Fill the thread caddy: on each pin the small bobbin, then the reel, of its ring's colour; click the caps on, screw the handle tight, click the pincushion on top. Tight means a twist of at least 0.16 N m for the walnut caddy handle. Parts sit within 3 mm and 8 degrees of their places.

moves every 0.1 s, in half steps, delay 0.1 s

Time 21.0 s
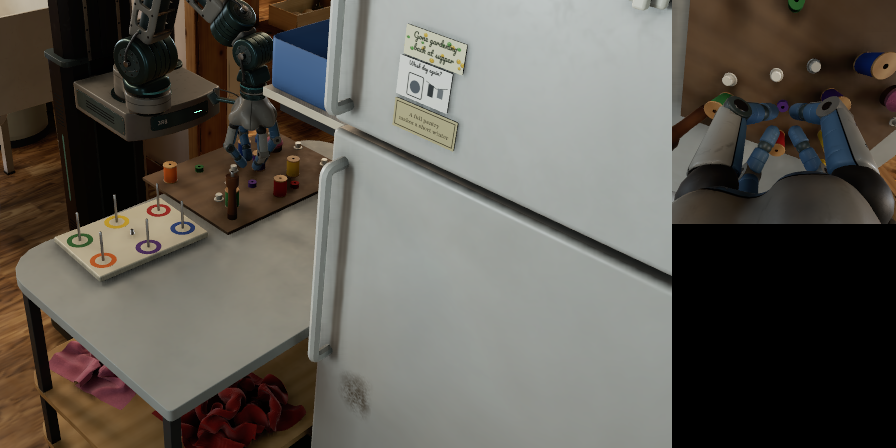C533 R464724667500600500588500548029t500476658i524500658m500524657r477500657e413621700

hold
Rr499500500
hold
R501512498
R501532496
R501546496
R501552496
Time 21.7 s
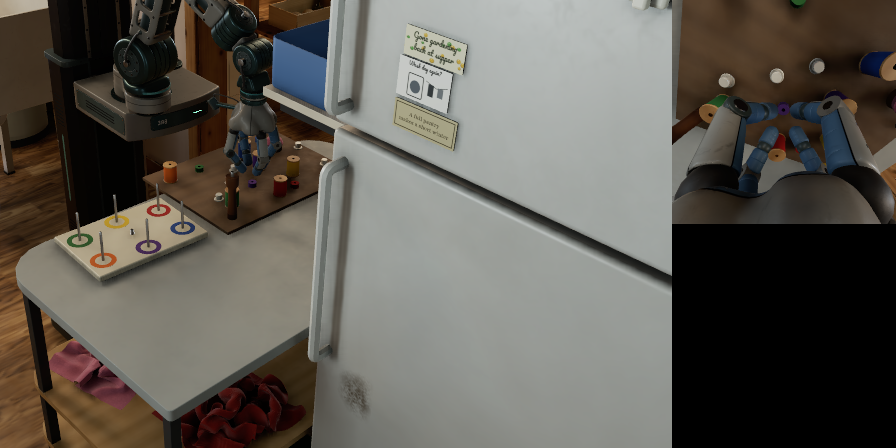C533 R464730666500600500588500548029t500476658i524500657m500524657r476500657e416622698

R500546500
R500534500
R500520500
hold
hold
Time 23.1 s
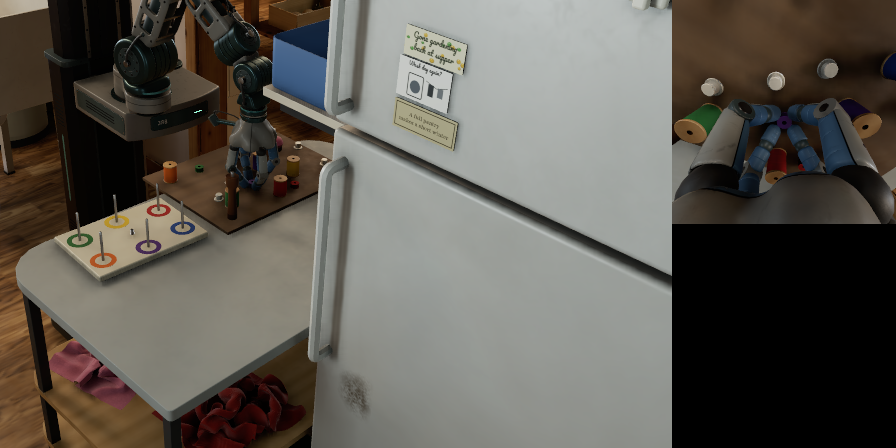C533 R465737666500600500588500548019t500482658i519500658m500519658r481500657e420624696

Rt500501500i498500500m500499500r505500500
R499484497t500503498i496500498m500496498r503500498
R496452494t500504498i495500497m500494497r504500497
R486424482500504500500e453486510
R474414462500506500500
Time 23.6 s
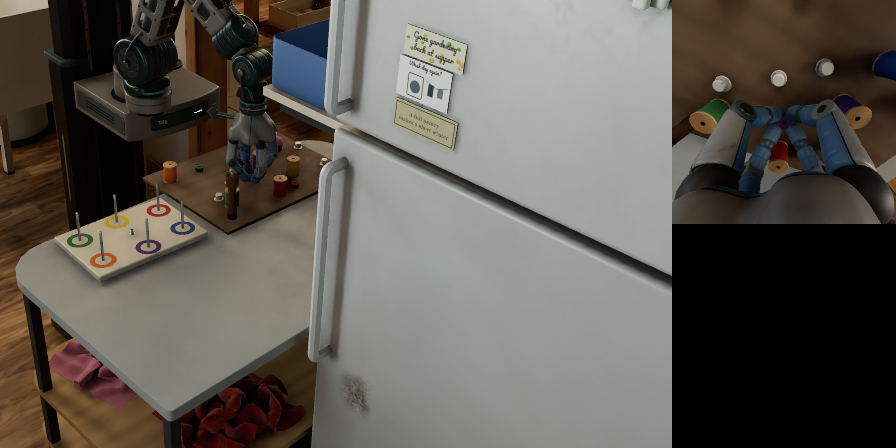C533 R463728665500600499588500547016t500483658i518500657m500518658r482500657e414622698

R461420440502508501500m500495498
R452432424502508501500
R445446413500510500500
R441456409500510500500
R441464409499512502500
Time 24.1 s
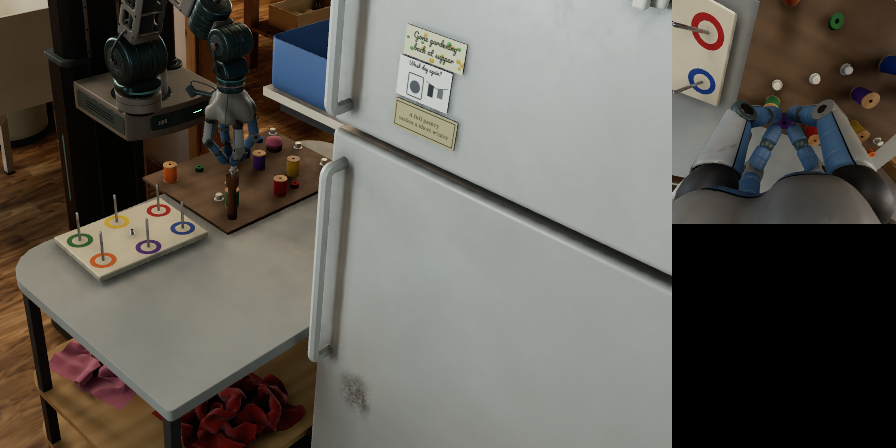C533 R451712645501600500592500540016t500483658i518500657m500518658r482500657e404621694

R439470406499512502500
R438478404500512500500
R436486403500512500500
R438494404500512500500
R440500404499510502500
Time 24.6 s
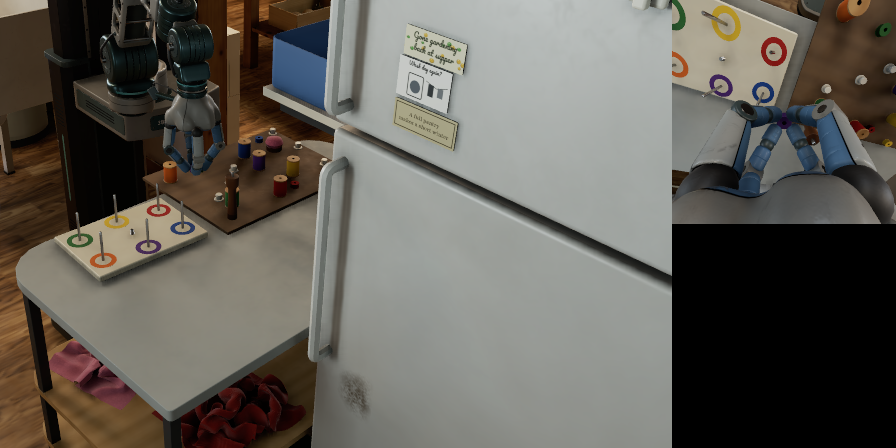C533 R435706620500600501596500530016t500483658i518500657m500518658r482500657e401625682

R437508406497510501500
R439514406498512499500
R445520415498512499500
R455526432497508501500
R472530455497506501500
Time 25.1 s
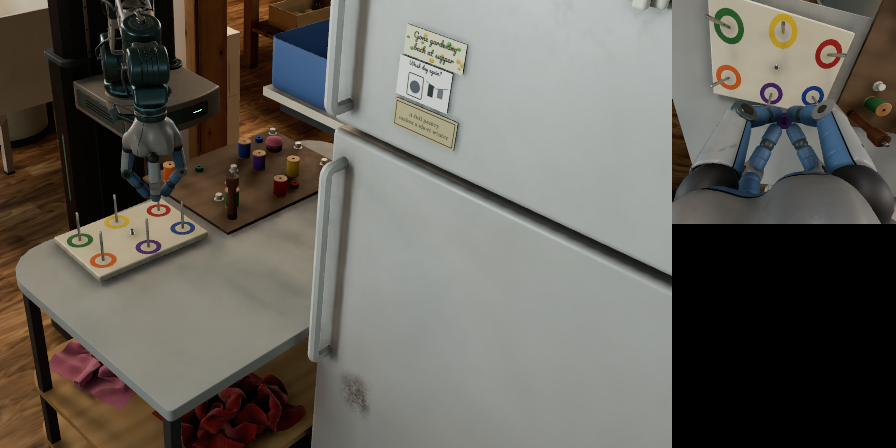C533 R420710597500600501598500521016t500483658i518500657m500518658r482500657e399636665

R489532479
R498526495
R502514501
R502504501
hold
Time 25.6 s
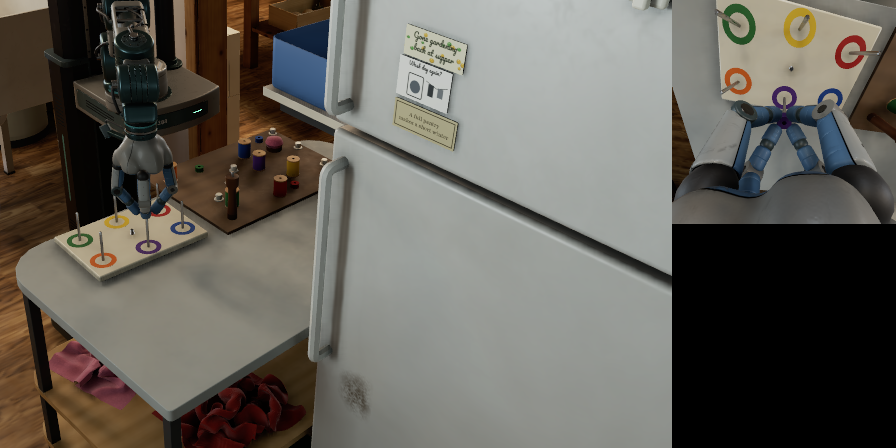C533 R418716595500600500598500519016t500483658i518500657m500518658r482500657e399638663

hold
hold
R500510500
R500520500
R499524502
R501524503
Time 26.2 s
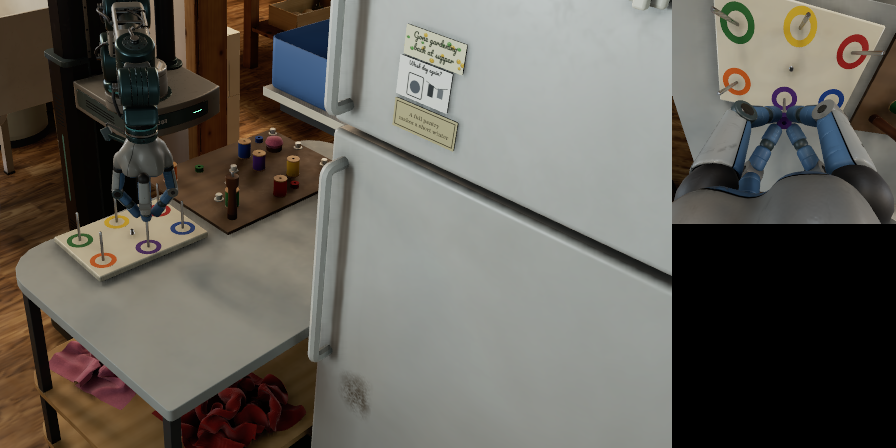C533 R418718595500600500598500519016t500483658i518500657m500518658r482500657e399638663

R502538501
R500556500
R500562500
R500556500
R500542500
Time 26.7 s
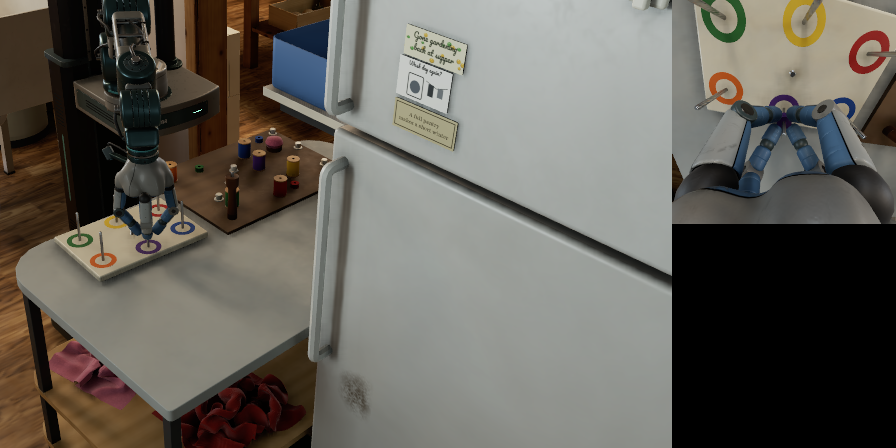C533 R418731595499600500598500519016t500483658i518500657m500518658r482500657e399642660

R502526501
R502512501
hold
hold
R500500500t500502499i498500499m500497499r502500500
Rt500501500i501500500m500501500r501500500
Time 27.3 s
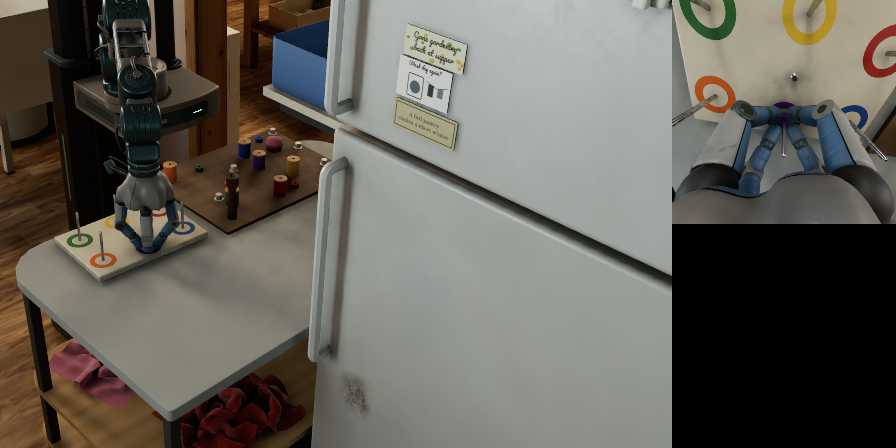C533 R418735595500600500598501519016t500483658i518500657m500518658r482500657e400643659

R500498500t500498500i502500500m500502500r498500500
R500492500t500496500i504500500m500504500r496500500
R500468500t500492500i506500500m500506500r493500500
R502440501t500494500i504500500m500504500r495500500
R502414505t500497500
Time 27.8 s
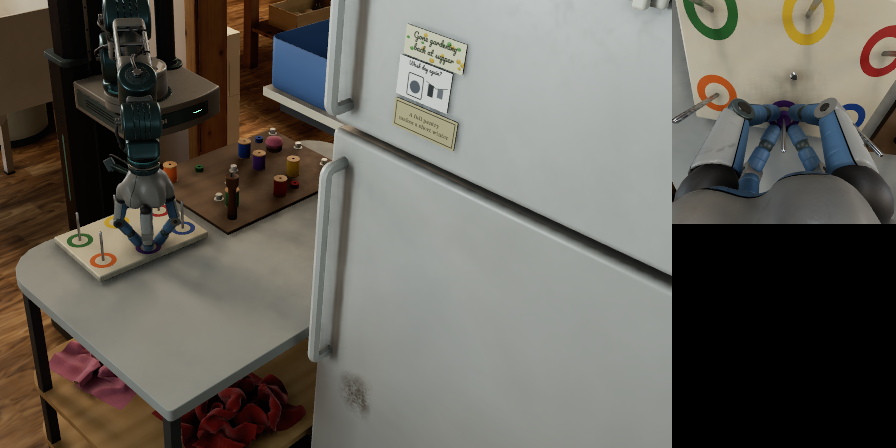C533 R418731595500600500598500519028t500477658i523500658m500523658r477500658e399641661

R501406513
R503422525500502500500
R505446538502504501500
R510476559502504501500
R512496580500506500500e484458558
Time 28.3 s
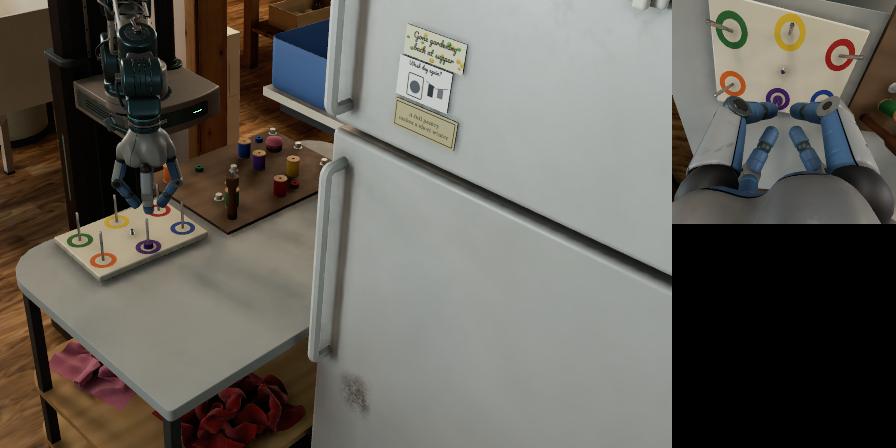C533 R419712601500600499598501518030t500475658i524500658m500524658r475500657e398631671

R513506595500508500500
R515508602503508499500
R518508605503508499500
R518508605502508501500
R516508604502510501500
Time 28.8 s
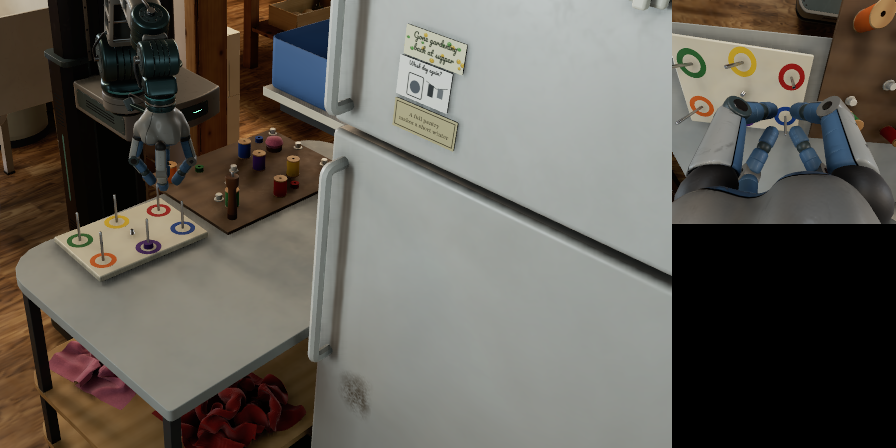C533 R423714627500600499599500511030t500475658i524500658m500524658r475500657e394621690

R518508605503510499500
R518508605503508499500
R515508606502508501500
R516510604502508501500
R518510605502508501500
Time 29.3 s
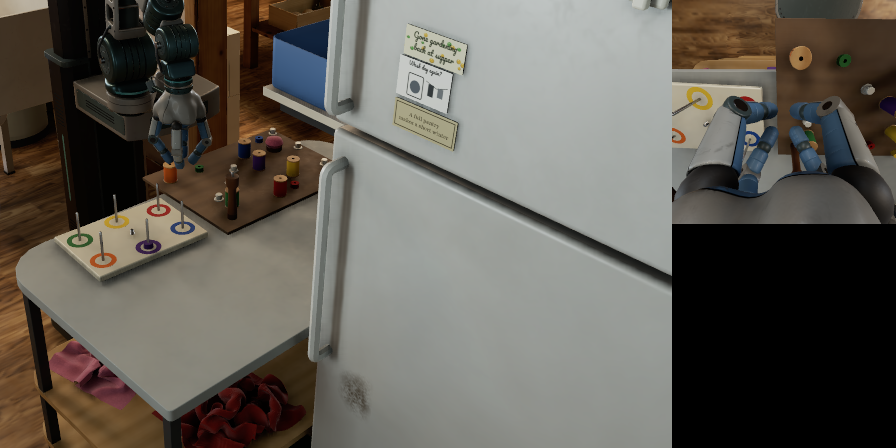C533 R427716655500600499600500502030t500475658i524500658m500524658r475500657e388617708

R517510601503508499500
R516512592503508499500e469506537
R512516575502506501500e473504515
R509520555502504501500e484502498
R506526530e498498489
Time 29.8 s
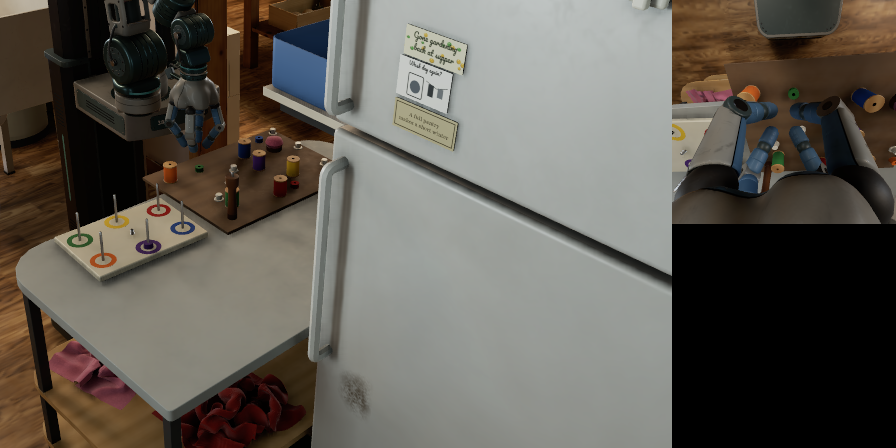C533 R431720678500600499600500496030t500475658i524500658m500524658r475500657e381618716

R502528511e507496481
R499518502e507496481
R501506498e501498487
hold
hold
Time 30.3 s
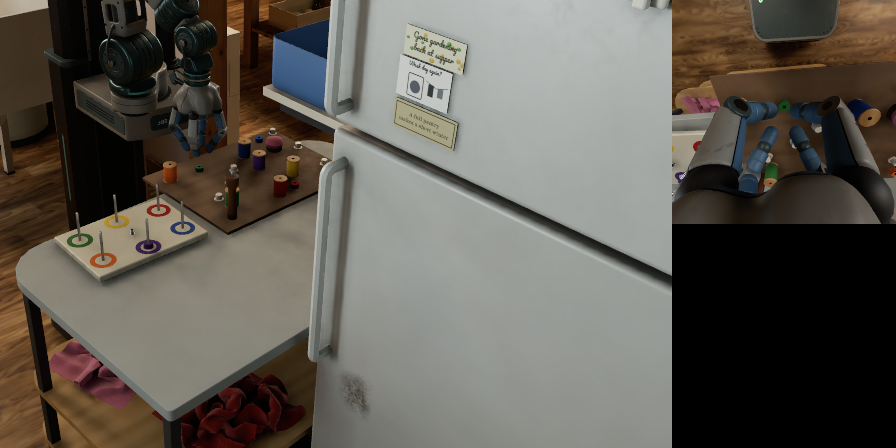C533 R431724680500600500600500495030t500475658i524500658m500524658r475500657e382618713

R500500500
hold
hold
R500520500
R500540500e525498473
R502550501e531498465
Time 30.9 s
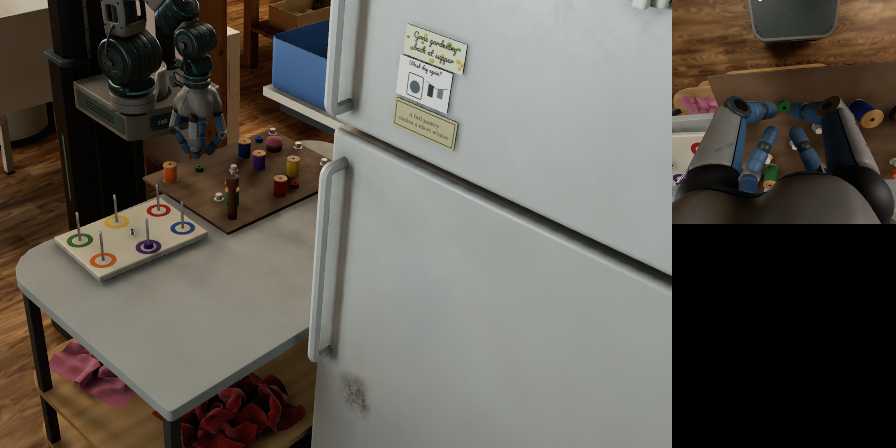C533 R431729681500600500600500495030t500475658i524500658m500524658r475500657e385617711

R500548500e530502466
R499538502
R500526500
R500512500
hold
